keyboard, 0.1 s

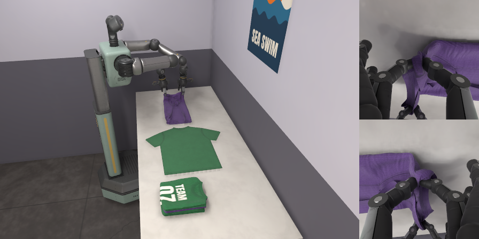R -141 1059 2074, 13 99 6, -15 -4 99, 1, tips 0 -11 143, 23 78 145, 0 7 145, -23 84 143. L 12 1059 2092, -5 100 3, 15 4 -99, 1, tips 0 12 144, 23 -77 145, 0 -7 145, -23 -78 145. Base. Camera 1939, -1 54 84, 100 1 0

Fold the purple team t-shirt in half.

R> d1 r6 s6 x1 L> r7 s7 i1 x1
